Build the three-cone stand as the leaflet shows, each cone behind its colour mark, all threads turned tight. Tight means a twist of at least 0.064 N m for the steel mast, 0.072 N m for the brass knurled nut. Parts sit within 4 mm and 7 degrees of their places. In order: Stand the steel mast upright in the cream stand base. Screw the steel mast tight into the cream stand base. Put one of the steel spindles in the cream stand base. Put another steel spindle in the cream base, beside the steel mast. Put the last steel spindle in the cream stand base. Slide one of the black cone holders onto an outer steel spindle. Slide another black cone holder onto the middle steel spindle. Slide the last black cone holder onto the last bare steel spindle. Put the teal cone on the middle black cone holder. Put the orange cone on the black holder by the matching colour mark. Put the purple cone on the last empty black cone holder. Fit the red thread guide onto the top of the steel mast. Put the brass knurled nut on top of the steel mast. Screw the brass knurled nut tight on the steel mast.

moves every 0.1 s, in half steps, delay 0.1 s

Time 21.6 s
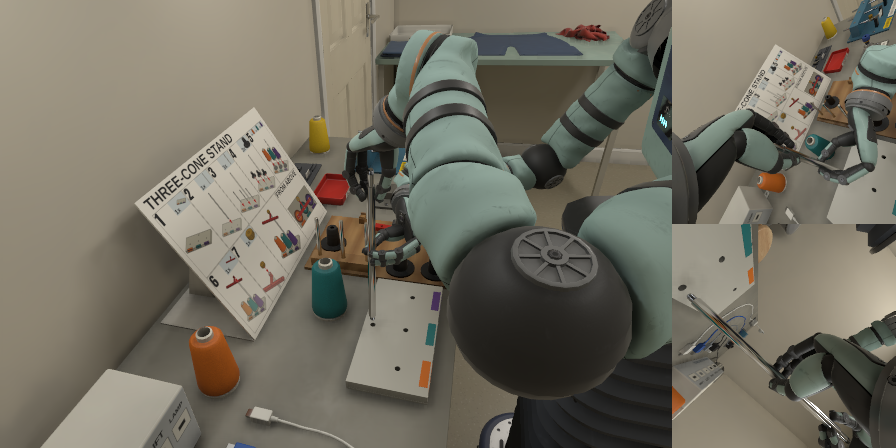C534 R508602384416505446554502416006t512530604i520548605m504548606e599605454 L509575384500600500574500433008t514470605i518450606m503450606e527543294

Lt499498499i500506499m501504498
Lt499496498i500508497m501505497
Li500504498m501505497
R502498501 L502498501t499493498i500501499m500505498
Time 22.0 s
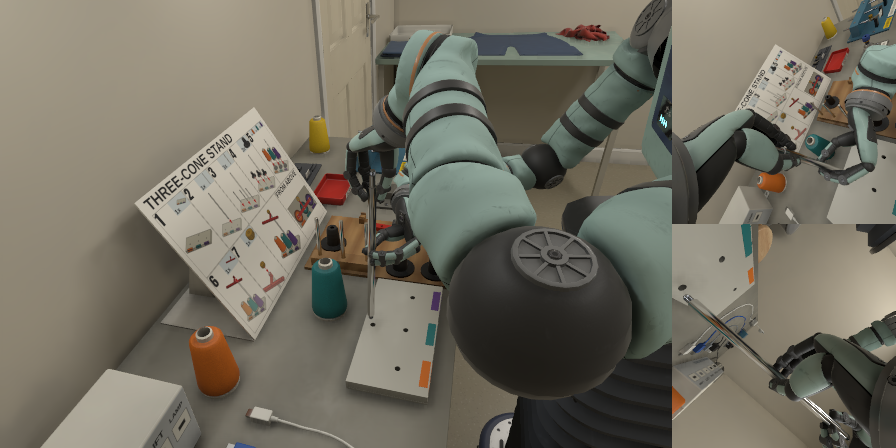C534 R508602384416505446554502416006t512530604i520548605m505548606e599605454 L509575384500600500574500433005t514472605i518454606m504453605e527543294

R502504499 L499504502t499491498i499500500
R500510500t501517494i498492497 L497510505t499489497i499499499m500504499
R500506500 L499508504
R502500501
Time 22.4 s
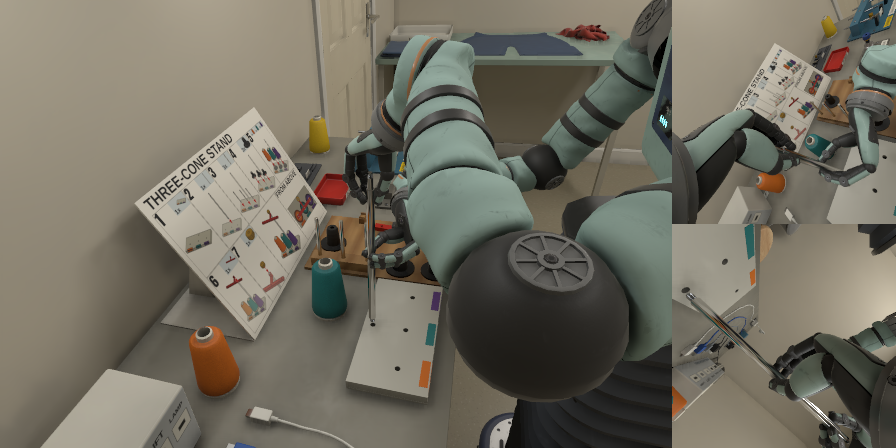C534 R508603384416505446554502416006t513529604i520548605m505548606e599606453 L508577384500600500574500433004t513470605i518453605m503453605e527544295

Rt501516494m499491496
Rt500515494i499493497m499492496
hold
Rm500492496
Rt500517494i498492497m500491496
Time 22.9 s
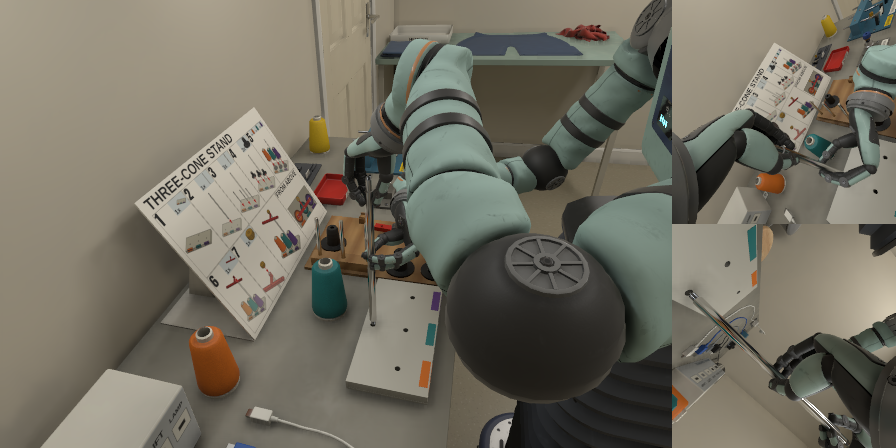C534 R508604384416505446554502416006t513529604i521548605m505548606e599606453 L508577384500600500574500433005t513469604i518452605m504453606e526545295

R502498499t501518493i498491497m500490495
L504498501
R504500501 L504500501
R504502501 L502502501
R502504501 L502504501
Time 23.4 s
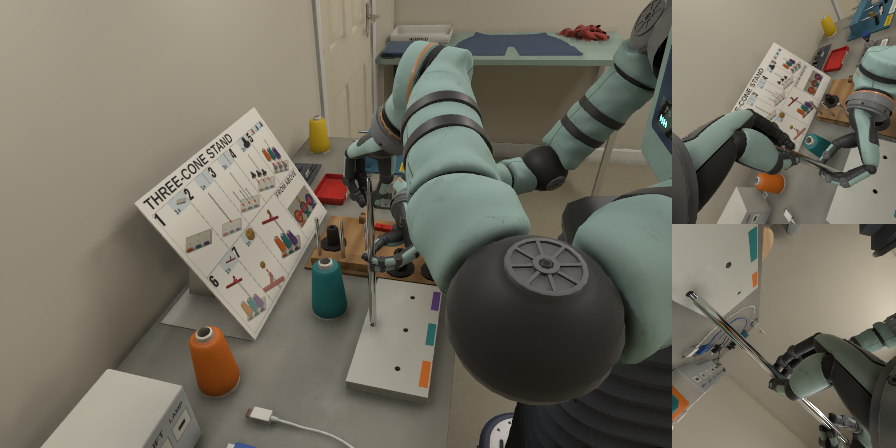C534 R508605384416505446554502416006t513530604i521548605m505548606e600606453 L508578384500600500574500433005t513469604i518452605m504453606e527545295

Rt500516494m499491496
Lt498499500i500504500m500501500
Lm500501499
R502496499 Lt497499500i501504500m500502498
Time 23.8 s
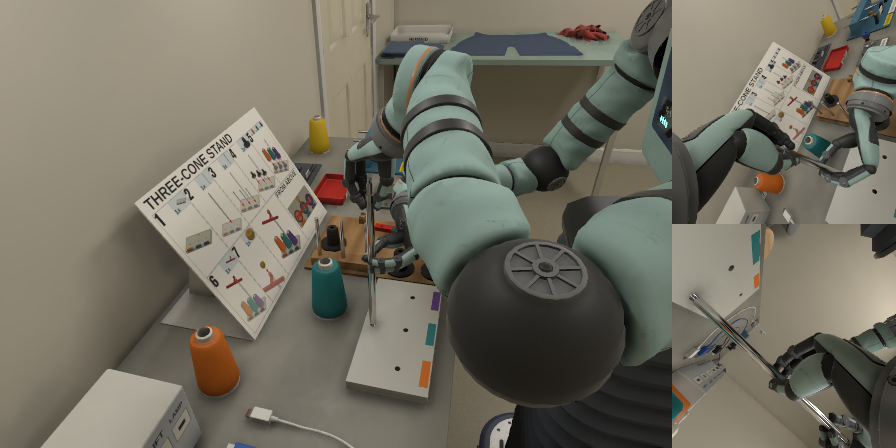C534 R508606384416505446554502416006t512530604i521548605m504548606e600606453 L508578384500600500574500433005t513471605i518452605m503452606e527546295

Rt500515495i498492497 Lt498496499i500504499m500502498
Rm500492496 Lt498494498
Rt500514495 Lt499492497m500503498
R504496501
Ri498493497 L504498501
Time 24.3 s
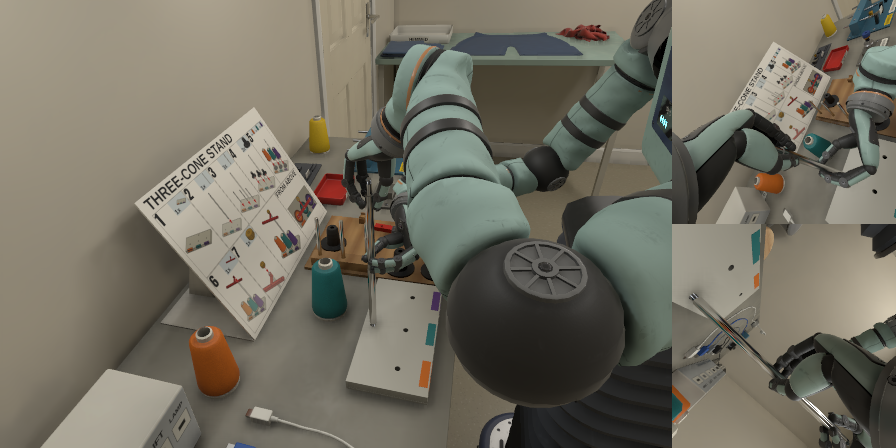C534 R508605384416505446554502416006t512529604i520548605m505548606e600606452 L508578384500600500574500433004t512470605i518454605m503452605e527545295

hold
Lt499498500i499498500m501502501
L502496501t499497500i499497500m501504500
Rt500512496m500493497
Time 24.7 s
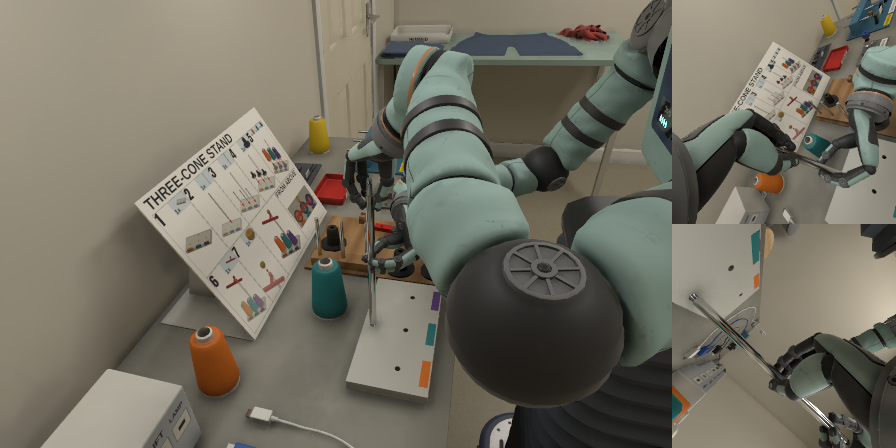C534 R508606384416505446554502416006t512529604i519548605m505548606e600606452 L508578384500600500574500433005t512471605i518453605m503452606e527546295

Rt500504499i500498499m500498499 L502498501t500494499i499498501m501505499
R502498501t500499500i500501500m500501500 L502500501t500492498i500501500m501505498
Rt500499500i500502500 L502500501t500491497m500506497
R502498501t500498500i500502500m500502500 L502500501500506500500t499498499i501503500m499501499
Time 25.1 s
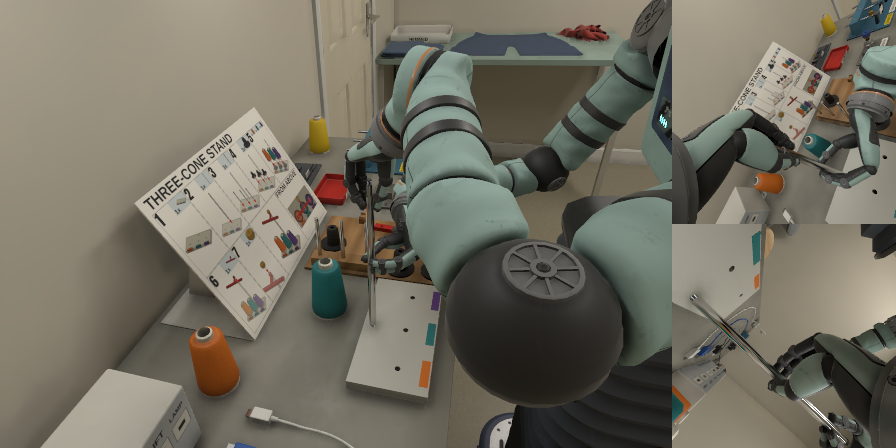C534 R508606384416505446554502416009t513528604i520549605m505549606e600606452 L508579384500600500574500433006t513470605i517451606m504452606e527546295

R507498504t500498500i500502500m500503500 L504500501500536500500t499497498i501504499m499500499
R513498509t500495500i500505500m500507500 L504498501500570500500t498497498i501505499m499500499e513528481
R522496512 L504498499500586500500t498496497i501506498m499501498
R527496519499500498500t500498500 L503498497500590500500t499495498i500505498m500503498
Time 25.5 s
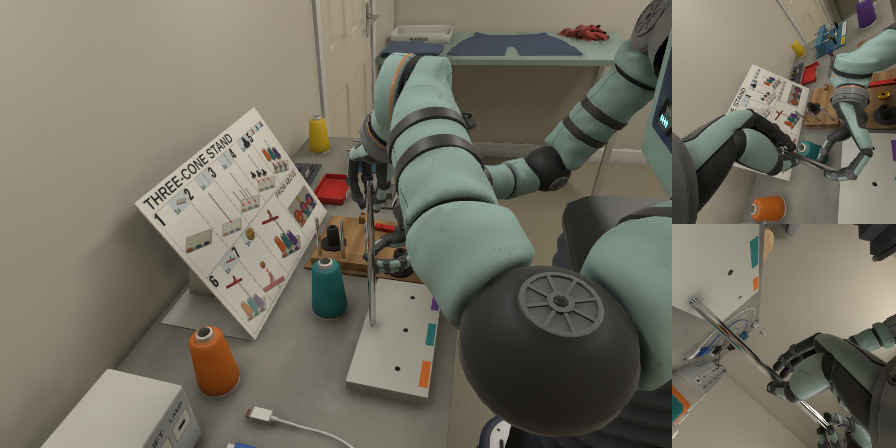C534 R510606385416505446554502416016t512524604i520553605m505553606e601606453 L509579384500600499546499411005t512470604i518454605m503451606e528549293

R523496528498506488500 L502498499500590500500t499494498i499502499m501505498e496524516
R515496537499514477500m501500499 L502496499500588500500
R510496539499518469500 L502496499500588500500
R505496536501518468500 L502496499500588500500t499499501i499495501m501503500
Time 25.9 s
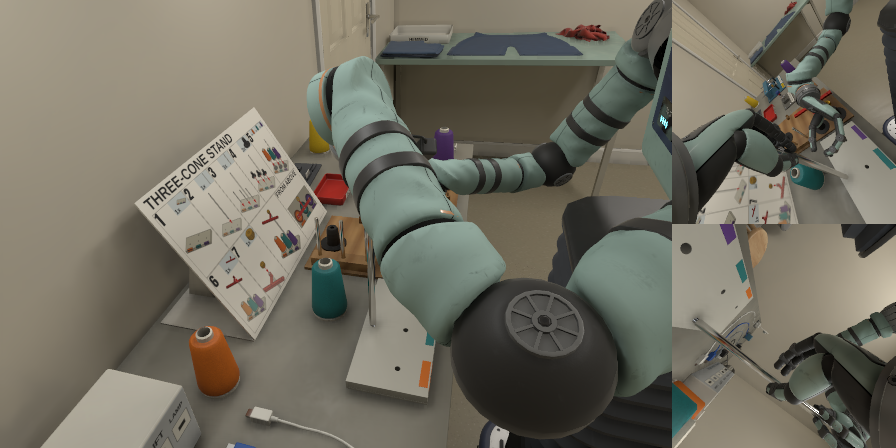C534 R514606392414516452548496412020t512523604i520555605m505556605e606607459 L509579384500600500481500402003t512470604i518456605m503452605e528553295

R504496534501518468500 L502498499500590500500t499497501i499493502m501504500
R502494533498518467500 L502498499501590502500t499497501i499492502m501505500
R500494529498518467500 L502498499499588502500t499496500i500496501m501506498
R500496527501518468500 L499498498499582502500t500494499i500502500
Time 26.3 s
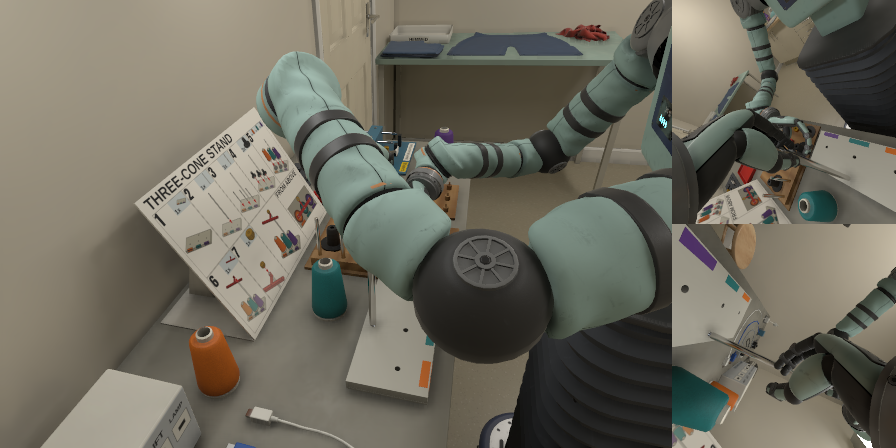C534 R514606400414537464533485407020t512523604i520555605m506556605e607604468 L508579383500600501424501435008t512471606i517449606m504453607e524552307

R499494523501518468500 L499498498498552501500t500491497i501504499m500504498
R498494521500518466500 L502498499498520501500
R497494518500518466500
R496496516499518469500
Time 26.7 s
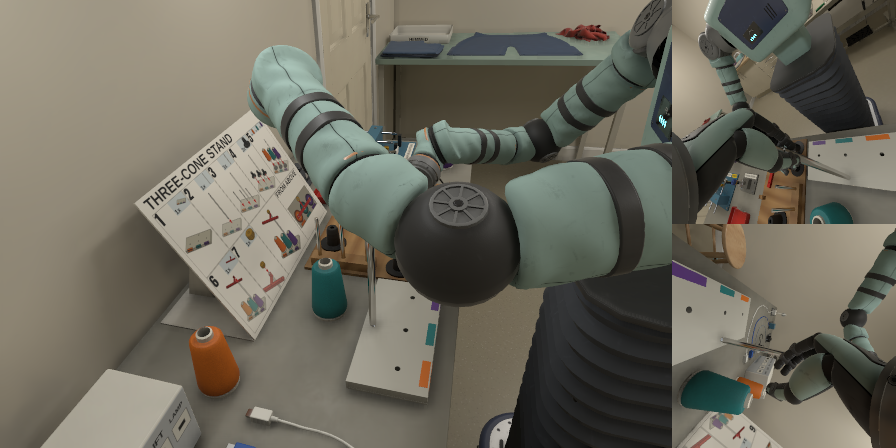C534 R513607406422558476515480403020t512523604i520555605m506556605e604600473 L508579383501600501407501463005t514470605i518452606m504453606e521548316

R496494516499518469500
R496494516500518466500
R496496516500518466500
R496496514501518468500e473482500
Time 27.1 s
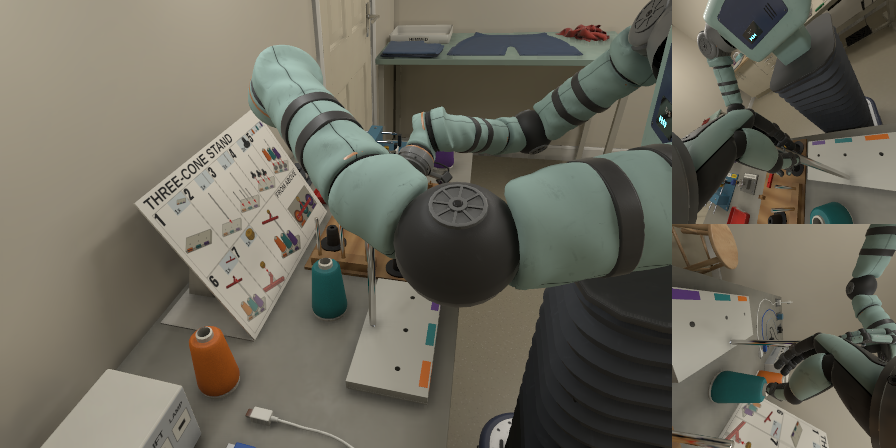C534 R512607409436576486496478402020t512523604i520555605m506556605e599596476 L508579383500600500407501463005t514470605i518452606m504453606e521548316

R495494512501520468500
R496496514500520466500
R494496516500518466500
R494496516499518469500
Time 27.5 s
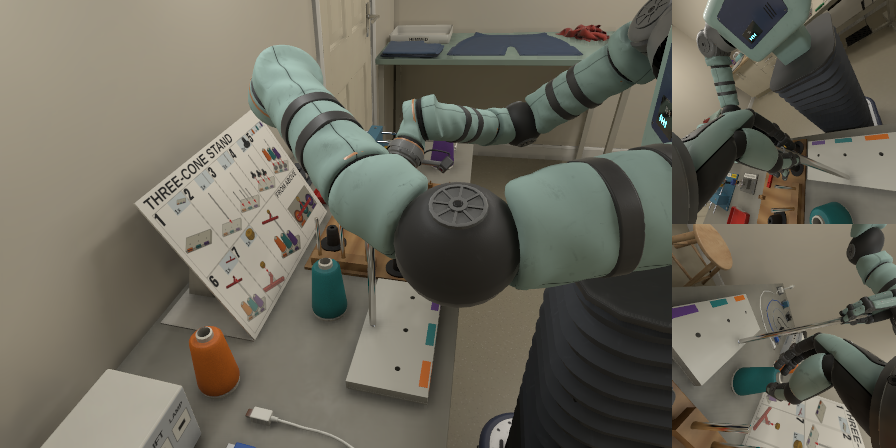C534 R512607413456589494477482404020t512523604i520555605m506556605e594591476 L508579383500600500407501463005t514470605i518452606m504453606e521548316

R494498521499518469500
R493498525501518468500
R492498528501518468500
R489500533501518468500
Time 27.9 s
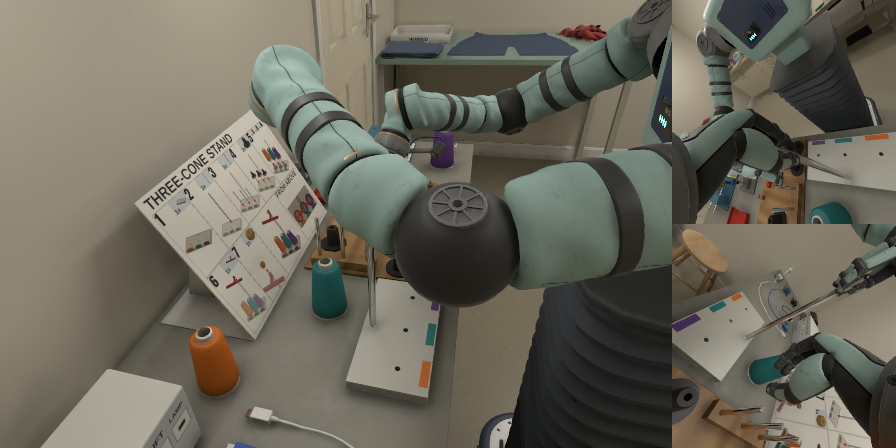C534 R510608418478598499461490409020t512523604i520555605m506556605e587585478 L508579383500600500407500463005t514470605i518452606m504453606e521548316

R488500535499518469500
R490498535501514475500
R494498523500508485500
hold
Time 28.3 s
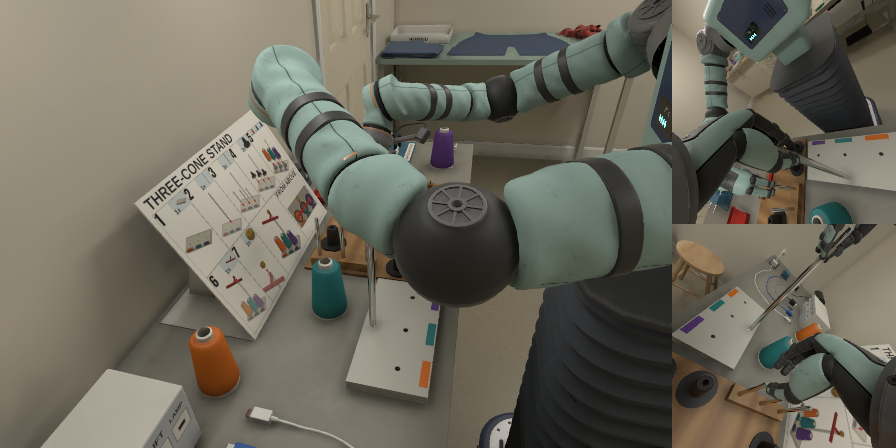C534 R508608425499600500449499414020t512523604i520555605m506556605e582578479 L508579383500600500407500463005t514470605i518452606m504453606e521548316

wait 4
R502498499
hold
R502498499
hold
hold
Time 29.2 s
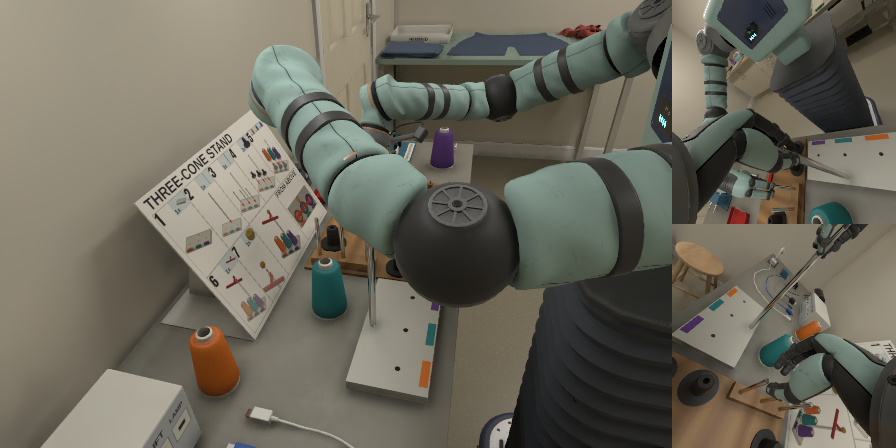C534 R508609426500600499449499414020t512523604i520555605m506556605e582578479 L508579383500600500407501463005t514470605i518452606m504453606e521548316

L504498499500494500500t498499499i500501500m500500499
L504498499500486500500t499500500
L504498499500474500500t501500500i500499500m500499500
L504496499500460500500t500501500i500498500
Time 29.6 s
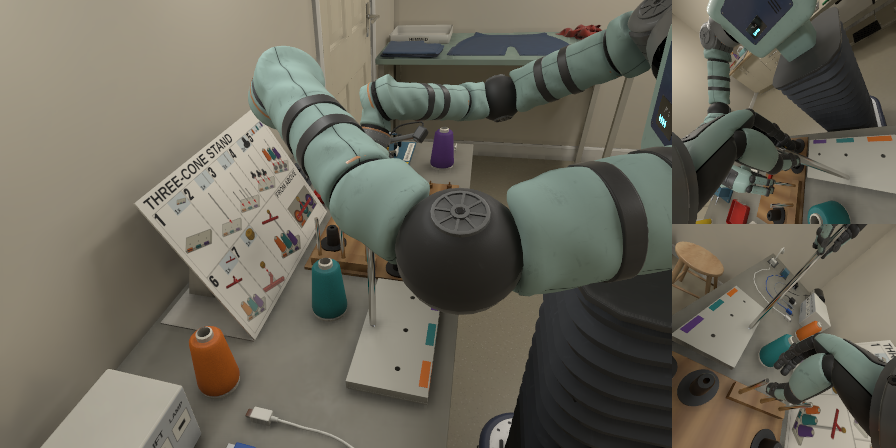C534 R508609426500600499449499414020t512523604i520555605m506556605e582578479 L508579383500600500410501456007t513472605i518453606m504452606e522548315

L501498498500434500500t500501500i500497500m500498501e513524452
L501498498500410500500t500502500i500496500m500497500
L503498497500400500500t500505500i500494500m500493500
L504496499501398502500t500504499i501496500m501494499
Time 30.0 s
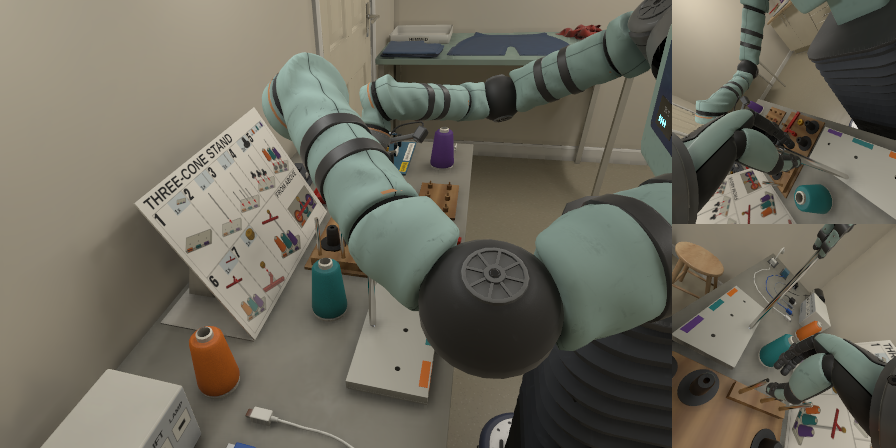C534 R508609426500600499449499414020t512523604i520555605m506556605e582578479 L508579383500600500447500415011t513473605i518449606m504449607e524552304

L502496501501398502500t500502499e521496446
L502496501500398500500i501499500m501500499
L502498501500400500500i501500500
L502498501502400499500e498476494
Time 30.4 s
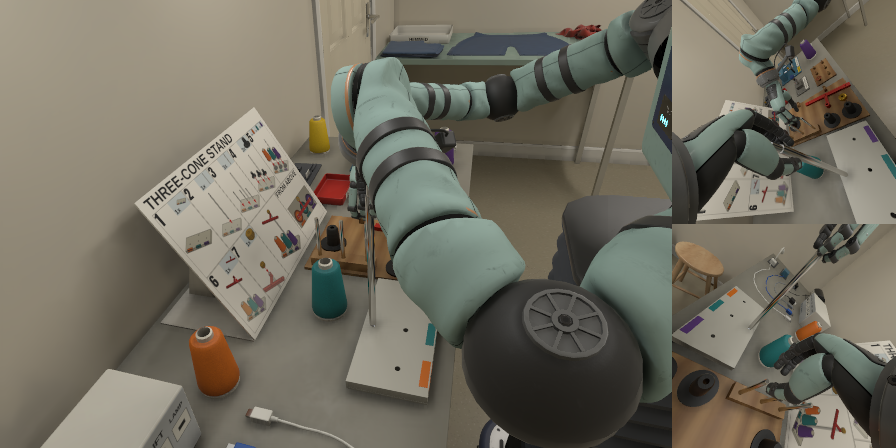C534 R508609425500600499449499414020t512523604i520555605m506556605e582577479 L508579383500600499522499402018t513476604i519446606m505445606e529550292

L502496501502398499500t499500500m501501500
L501496504500398500500
L501496504500398500500
L501496504501398502500
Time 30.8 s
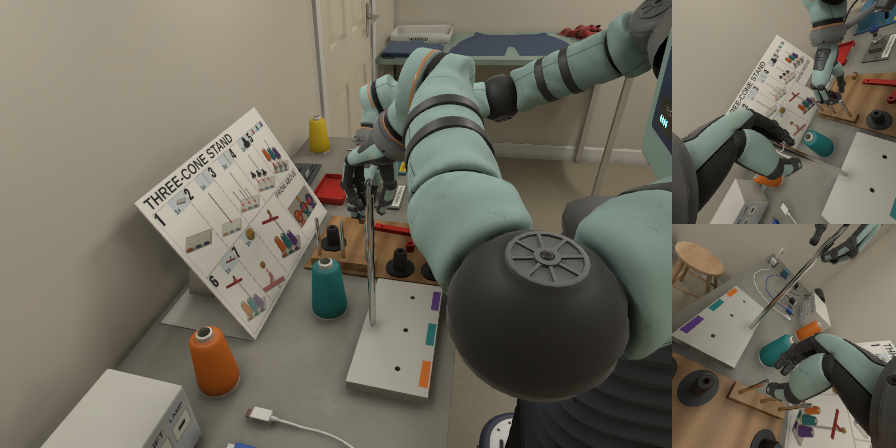C534 R508609425500600500449499414020t512523604i520555605m506556605e582578479 L508579384501600500583499445017t513476604i520446606m506446605e527544295

L503496503500396500500
L502496501498400501500
L501494502498416501500
L502496501498432501500e501430571
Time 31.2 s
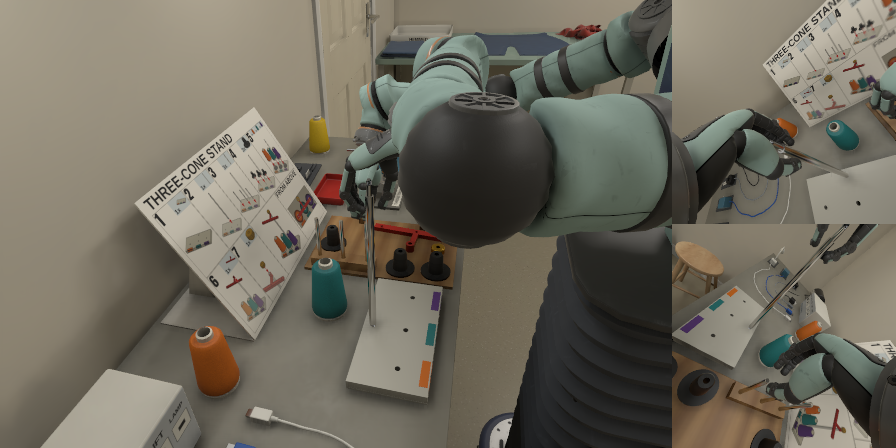C534 R508609426500600499449499414020t512523604i520555605m506556605e582578479 L508579384500600501599500516017t512476604i520446606m506446605e521531312

L507500502498442499500e523376583
L504496499499454498500e543352581
L499490496501476502500
R504498499 L499494498
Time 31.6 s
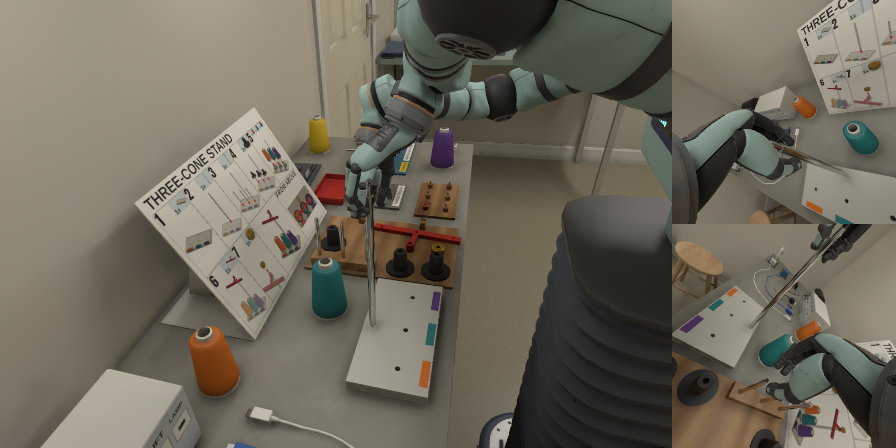C534 R508609426500600499449499414020t512523604i520555605m506556605e582577479 L508579385500600500585500552017t512476604i520446606m506446605e526506328

hold
L499498496
hold
hold
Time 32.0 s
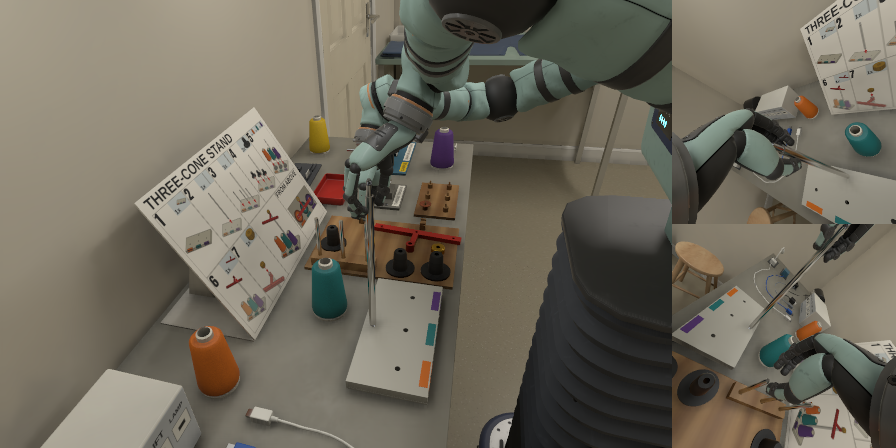C534 R508609426500600499449499414020t512523604i520555605m506556605e582578479 L508579384500600500585500553017t512476604i520446606m506446605e527504330

L504496499
hold
L501498498
hold
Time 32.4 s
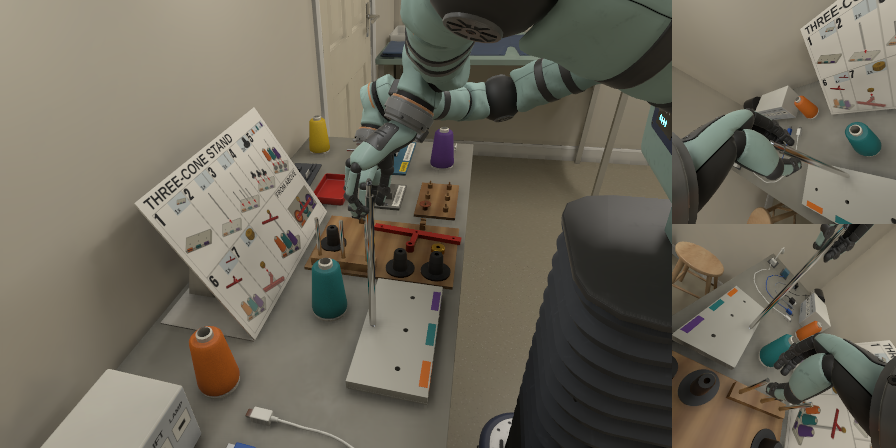C534 R508609426499600499449499414020t512523604i520555605m506556605e582578479 L508579384500600500585500553017t512476604i520446606m506446605e527503329

hold
Lt500498500i500503500m500503500
Lt500495500i500506500m500505500
Lm500506500
Lt500495500
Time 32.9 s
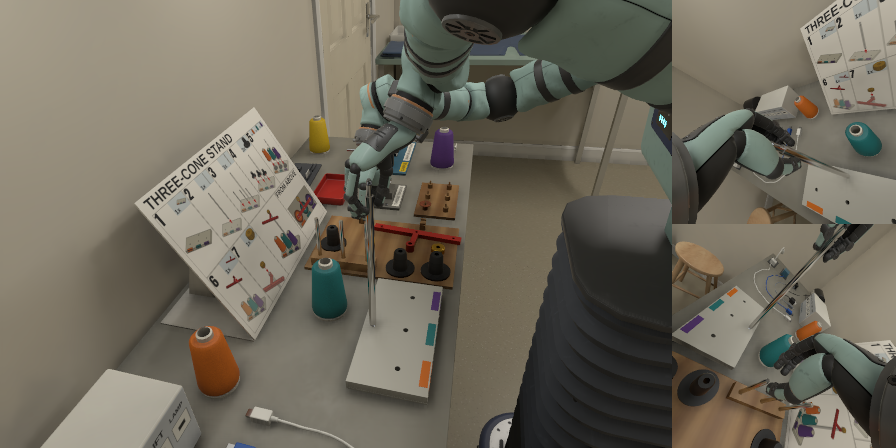C534 R508609426499600499449499414020t512523604i520555605m506556605e582578479 L508579384500600500585500553013t513474604i520448606m506448606e527504329

Lt500498499i500502499m500502499
Lt501494498i500504498m499503498
Lt501488496i499507498m499506497
Lt502485495i499508498m499507497
L502496499500504500500i498507497
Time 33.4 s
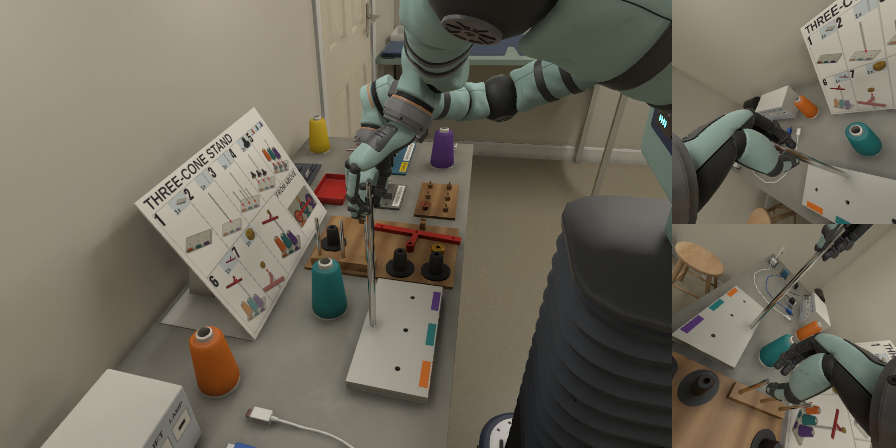C534 R508609426500600499449499414020t512523604i520555605m506556605e582578479 L508579384500600500585500553005t513470604i520452605m505452605e527504329

L501496498500540500500t501486495i498508497m500506497
L503498497500584500500i498508497m500507497
L503498497502604499500
L501498498502608499500
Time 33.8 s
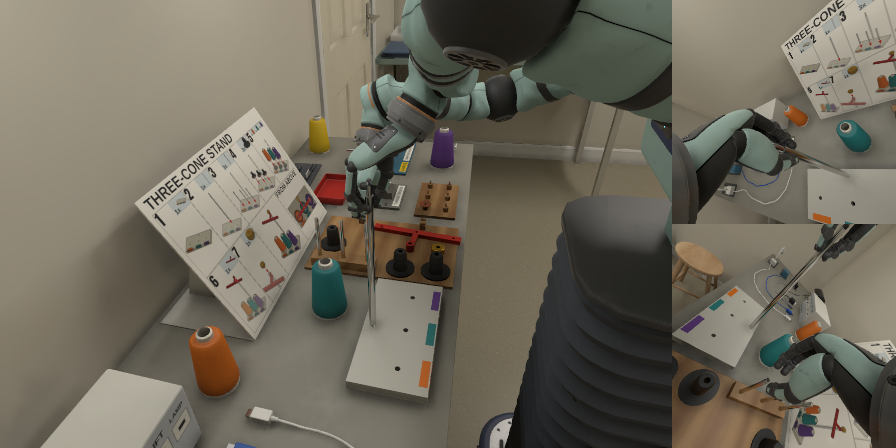C534 R508609426499600499449499414020t512523604i520555605m506556605e582578479 L508579384500600499597500524003t513469604i520453605m505453605e525508320

L501498498500608500500
L503498497500610500500t501488495m500505497e520542406
L503498497500610500500t500489496i498507497m500505498
L501498498501610498500t500490496
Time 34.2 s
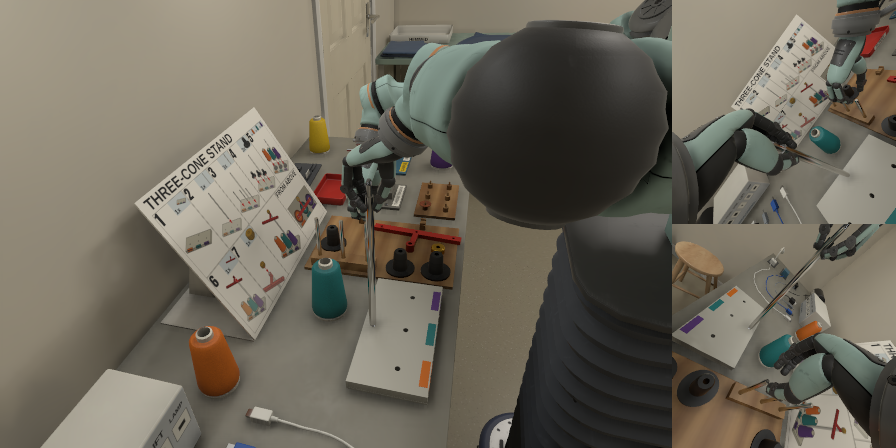C534 R508609425499600499449499414020t512523604i520555605m506556605e582578479 L508579384500600499583499445003t513469604i520453605m505453605e527519298

L501498498501608498500
L501498498502606499500t500489496i498509497
L500498500502606499500t500488496m500507497
L500498500501606498500
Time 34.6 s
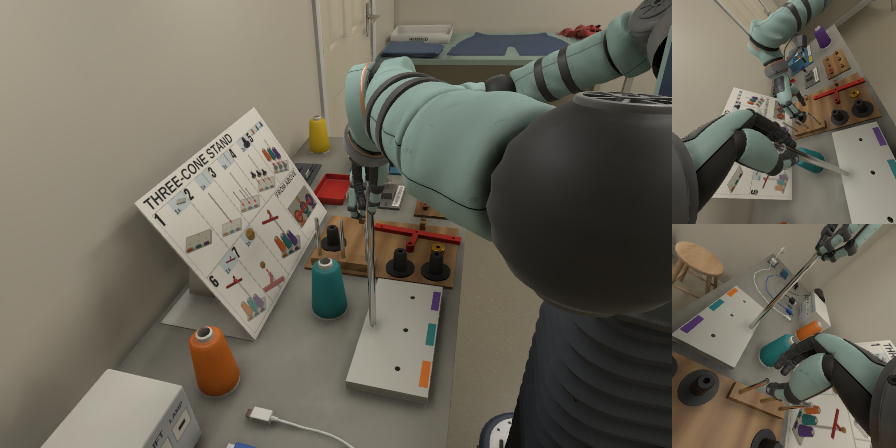C534 R508609426499600499449499414020t512523604i520555605m506556605e582578479 L508579383499600499516499401004t513468604i520452605m505453605e529525291

L502498499501608498500m500506497
L502498499501610498500t499490496i498508497
L502498499499610498500t499492497m500505498
L504498501500606500500t499493497i499507497m500504498
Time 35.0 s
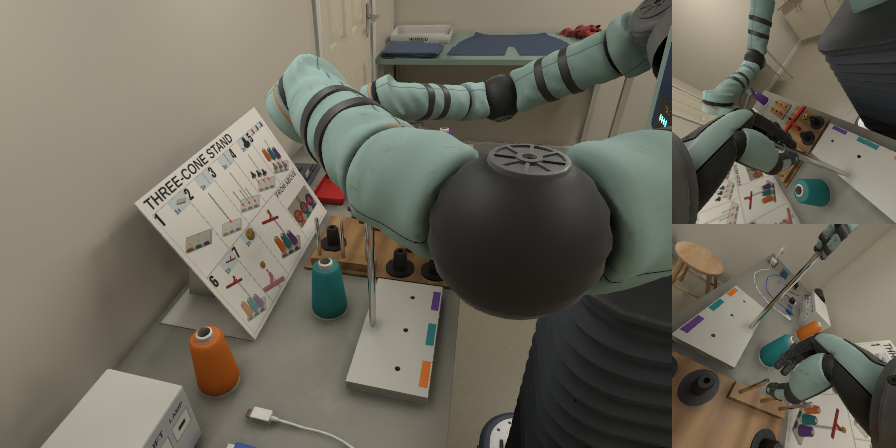C534 R508609426500600499449499414020t512523604i520555605m506556605e582578479 L507579384500600500439500420003t513468604i520452606m505452605e524535302

L504498499500572500500t499493498
L502496499498528501500t499492497
L501496498t500489496i498507498m500505498
Lt500488495i498508497m500506497
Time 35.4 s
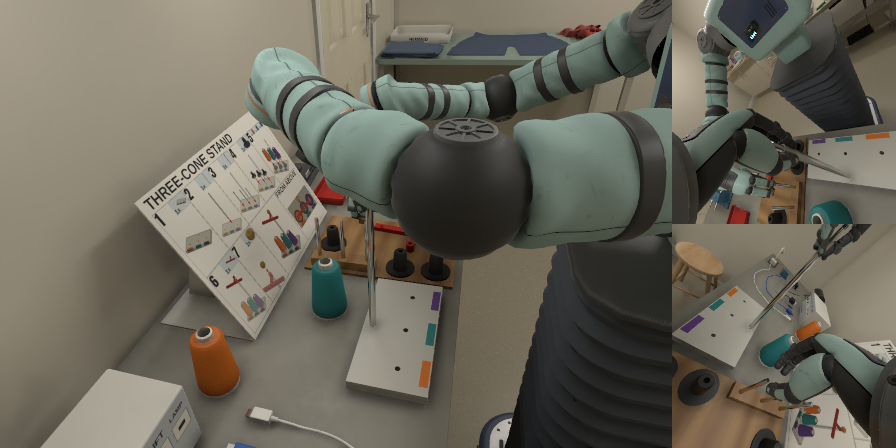C534 R508609426499600499449499414020t512523604i520555605m506556605e582578479 L507579384500600500407500462004t513469604i521453605m505453605e521536315

Lt500489497i498507498m500505498
L501498498500496500500t500496499i499503499m500502499
L503496497500488500500t500501500i500499500m499500500
L503496497500476500500t500502500m500499500
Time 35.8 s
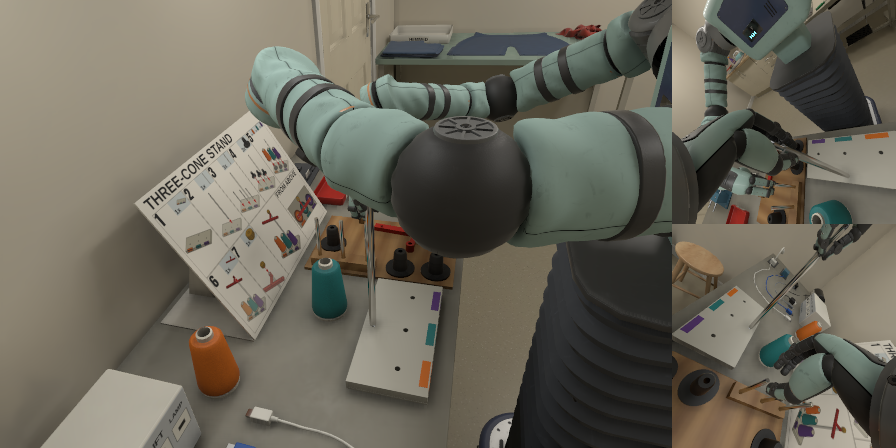C534 R508609426499600499449499414020t512523604i520555605m506556605e582578479 L507579384500600500408500462004t513469604i521453606m505452605e521536315

L502498499500464500500t500502500i500498500m500498500
L502498499500440500500t500502500i500498500m500497500
L503498497500414500500t500503500i500496500m500496500
L503496497500400500500i500496499
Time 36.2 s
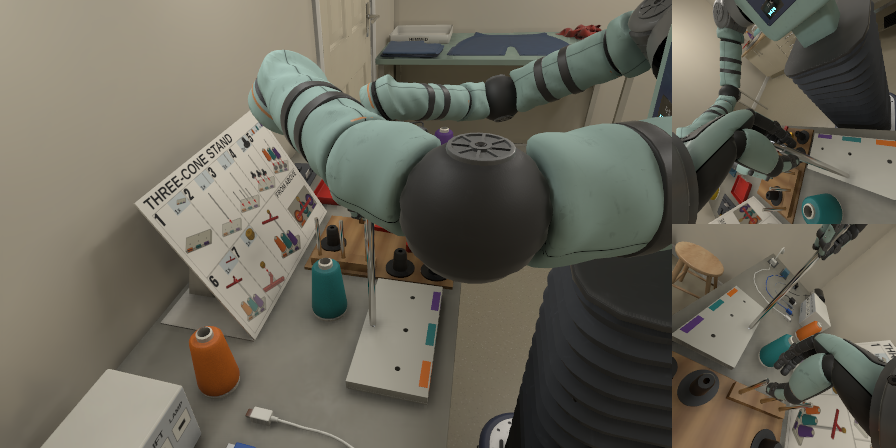C534 R508609426500600499449499414020t512523604i520555605m506556605e582578479 L507580384500600500423500436009t512472604i521450606m505450605e522536308

L504496499500398500500i500498500
L504496499501398502500i500498500m500499500
L504496501501398502500t501501500m500499500
L505496503502398499500i499499500
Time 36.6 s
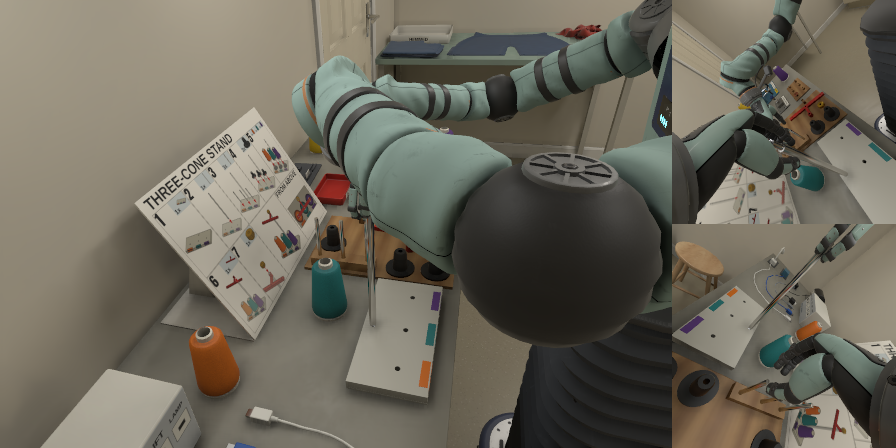C534 R508609425500600499449499414020t512523604i520555605m506556605e582578479 L507580383500600499489499401014t512474604i521447605m505447605e527531293

L504498501502398499500
L504498501500398500500t500501500
L502496501501398502500
L501494504501398502500
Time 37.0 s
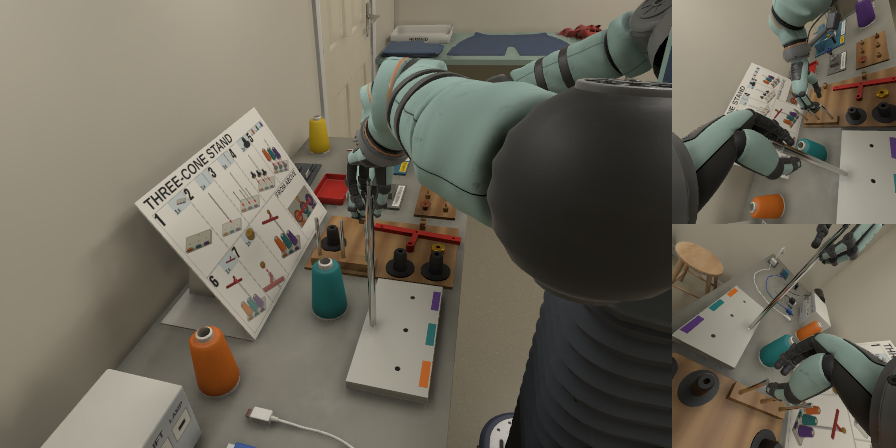C534 R508609425500600499449499414020t512523604i520555605m506556605e582578479 L508580383501600499561499421016t513475604i520446605m505446605e529522292

L501494504501396502500
L501496502498396501500e485452601
L501496502498398501500
L502496501498398501500
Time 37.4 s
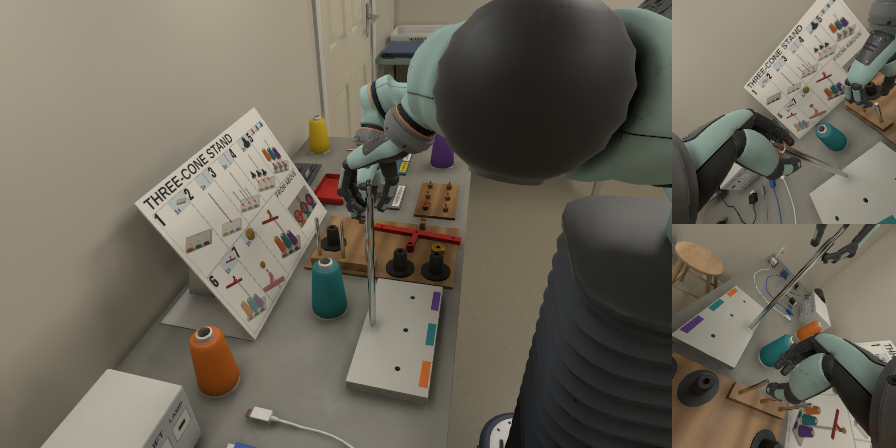C534 R508609425500600500449499414020t512523604i520555605m506556605e582578479 L508580384501600501599499487016t513475604i520446605m505446605e525514308

L502496501496398501500
L502496499496432501500
L502494499498472501500
L503496497
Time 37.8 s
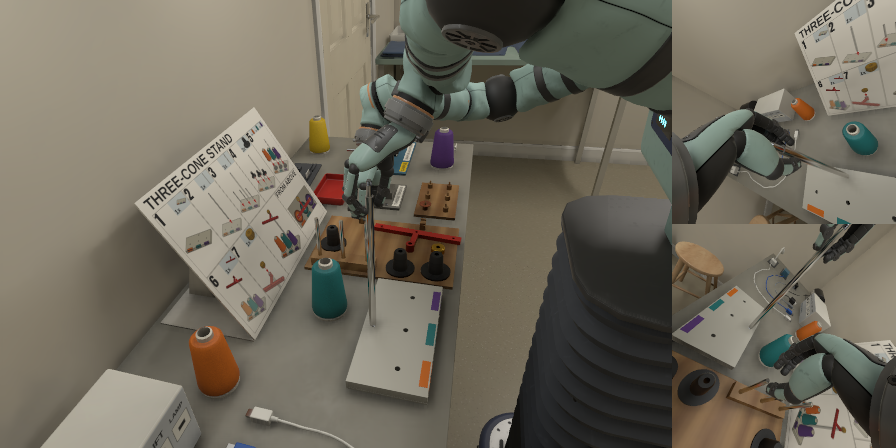C534 R508609426499600499449499414020t512523604i520555605m506556605e582578479 L508579384500600500586500551016t513475604i520446605m505446605e527504328

L503498497500500500500
L501498498i500502500m500502500
Lt500496500i500505500m500505500
Lm500505500
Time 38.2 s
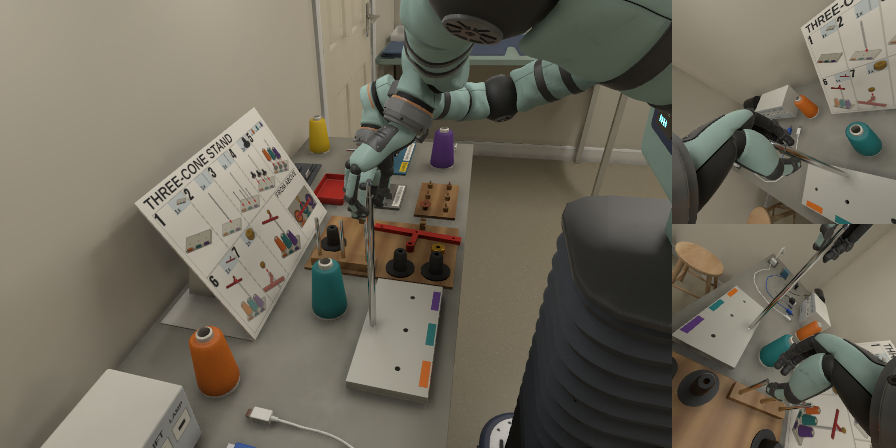C534 R508609425499600499449499414020t512523604i520555605m506556605e582578479 L508579384500600500585500553016t513475604i520446605m505446605e527504329

Li500505500m500505500
Lt500497501
Lt500499499m500502499
Lt501493497i499504498m500504497
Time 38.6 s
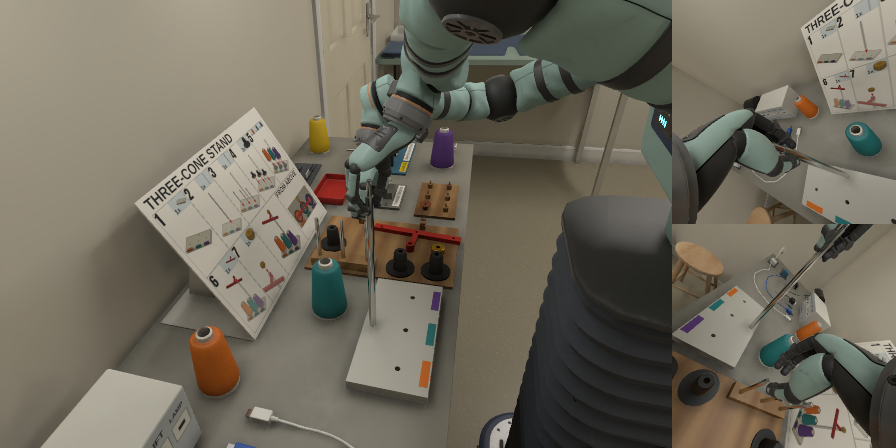C534 R508609426499600499449499414020t512523604i520555605m506556605e582578479 L508579384500600500585500553007t513472605i520451606m505452606e527504329

Lt501487495i499506497m500506496
L504496499500504500500t501486495i499507497m500506497
L504496499500538500500
L504498499500580500500
L503498497502602499500m499507497
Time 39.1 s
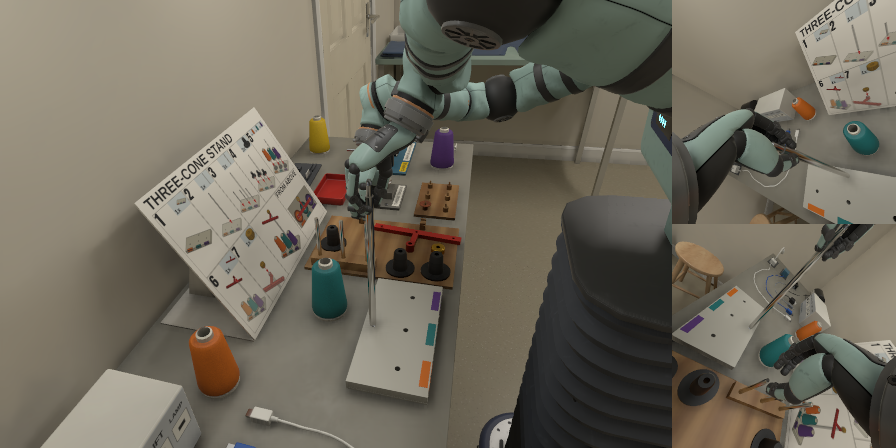C534 R508609426499600499449499414020t512523604i520555605m506556605e582578479 L508579384500600500591500542004t513469603i520453605m505453605e526505326

L501498498502608499500
L501498498500610500500
L503498497500608500500
L503498497502608499500
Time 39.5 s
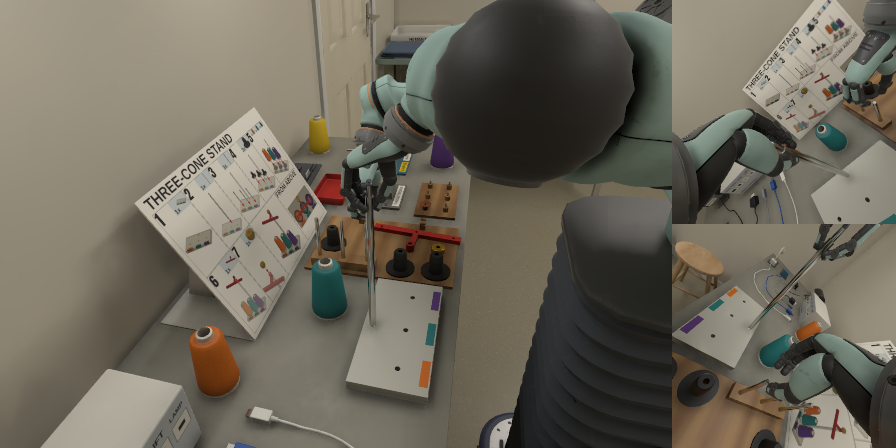C534 R508609425499600499449499414020t512523604i520555605m506556605e582578479 L508580384501600499593499464003t513469603i520453605m505454604e526518303

L501498498501610498500t500487495i498508497
L501498498502608499500
L500498500502604499500
L500498500502604499500
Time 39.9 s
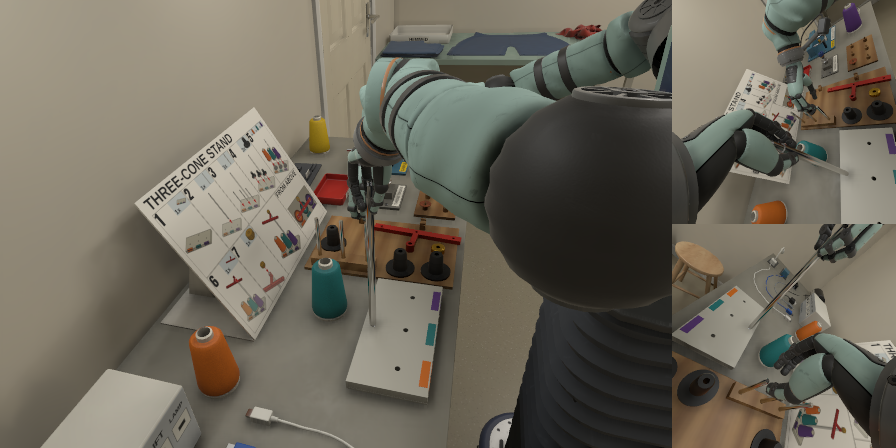C534 R508609426500600499449499414020t512523604i520555605m506556605e582578479 L508580383500600499537499407003t514468603i521452605m504454605e529524290

L502496499501608498500
L502496501501610498500
L502498501501610498500
L502496501499608498500
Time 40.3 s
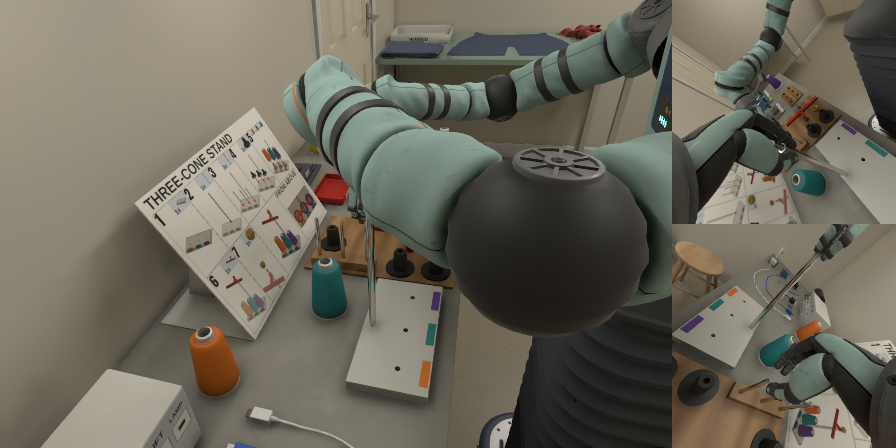C534 R508609426500600499449499414020t512523604i520555605m506556605e582578479 L507580383500600500459500409003t513468603i521452605m504454605e525534297

L504496501500606500500
L504496499501576502500
L504496499499532502500
L504496499498506501500
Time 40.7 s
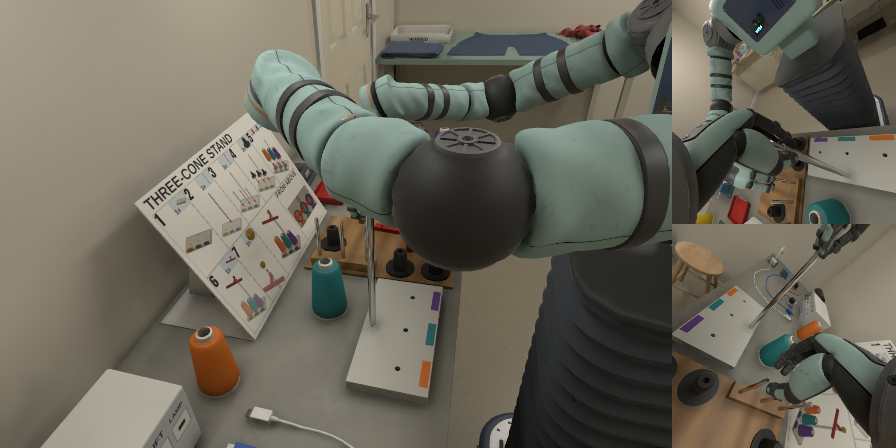C534 R508609426500600499449499414020t512523604i520555605m506556605e582578479 L507580384501600501408501460002t513468603i521452605m504454605e521537314

L503496497
Lt500489496m500505498
L504496499500496500500t500495499i499504499m500502499
L504496499500490500500t500501500i500499500m500499500
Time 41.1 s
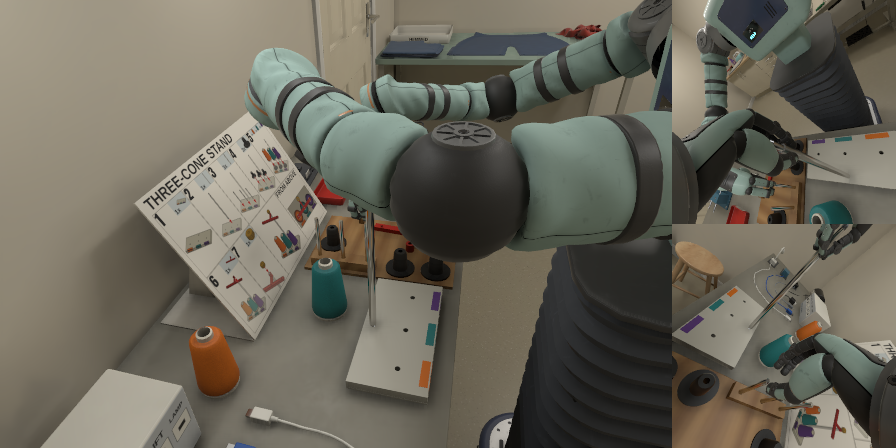C534 R508609426500600499449499414020t512523604i520555605m506556605e582578479 L507580384501600500407501462003t513468603i521452605m504454605e521536315

L503496497499478502500
L501498498499466502500t500501500i500498500m500498500
L504498499500442500500t500502500i500497500m500498500
L504498499500416500500t500503500i500496500m500497500e516494430
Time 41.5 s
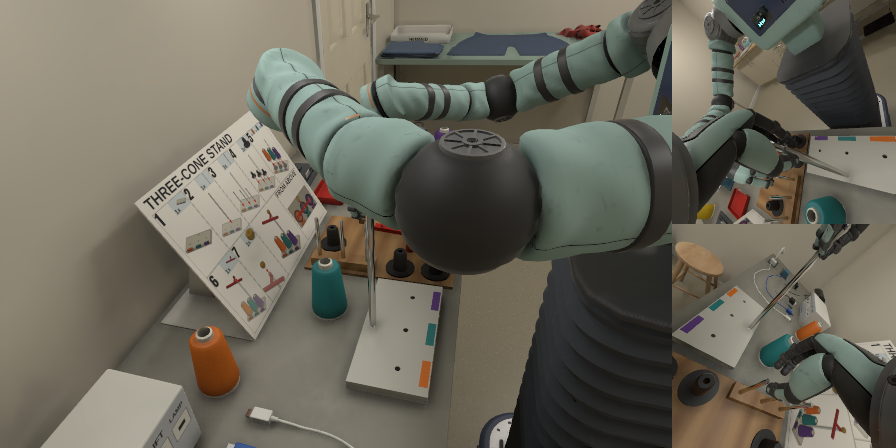C534 R508609426499600499449499414020t512523604i520555605m506556605e582578479 L507580384500600500415500448006t513470604i521451605m504452605e521537311

L503496497500402500500i500497500m500497500
L503496497502398499500i500498500m500496500
L504496499502398501500t500502500i500499500
L504496501501398502500i499499500m501498500
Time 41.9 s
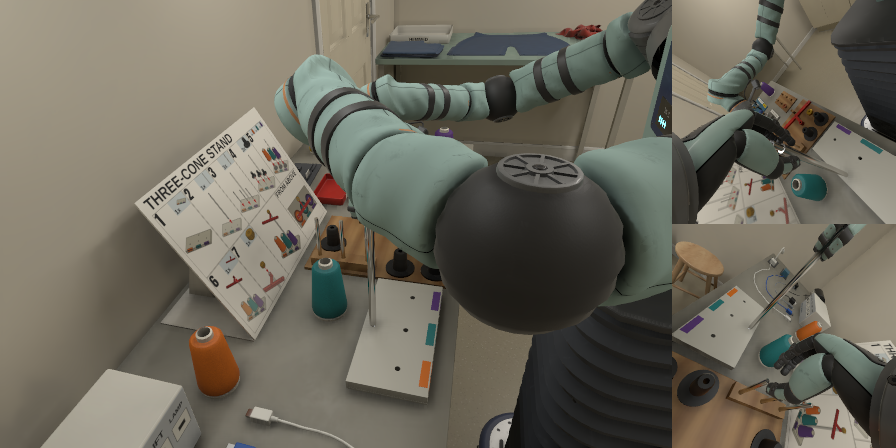C534 R508609425500600499449499414020t512523604i520555605m506556605e582578479 L507580383500600499468499405012t513473604i521447605m504449605e526533296

L504496501502398499500t500502501m501499500
L504498501502398499500
L502498501500398500500
L501496504500398500500
